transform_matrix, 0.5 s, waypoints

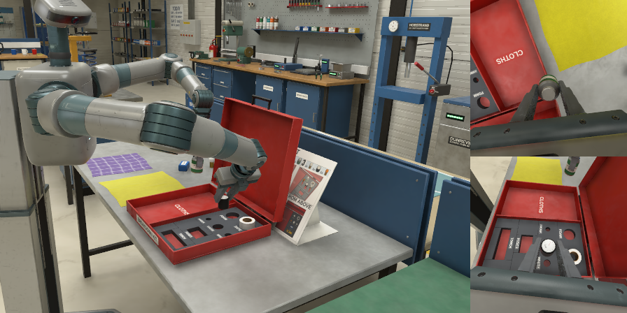R 550 -162 974, -20 63 -75, 95 31 0, 35. L 493 213 969, -9 -1 -100, -19 98 0, 47. Base. Camera 377 -1386 1513, 16 94 -31, 99 -16 2
right matrix: -0.228 0.952 -0.204 0.550 0.716 0.306 0.627 -0.162 0.659 -0.004 -0.752 0.974; gripper: 0.035
left matrix: -0.978 -0.188 -0.090 0.493 -0.187 0.982 -0.014 0.213 0.091 0.003 -0.996 0.969; gripper: 0.047
base: 0.000 0.000 0.000

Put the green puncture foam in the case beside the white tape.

right matrix: -0.227 0.952 -0.204 0.550 0.717 0.305 0.626 -0.163 0.659 -0.004 -0.752 0.974; gripper: 0.030
left matrix: -0.988 -0.153 -0.004 0.575 -0.153 0.988 -0.009 0.005 0.005 -0.008 -1.000 0.962; gripper: 0.043
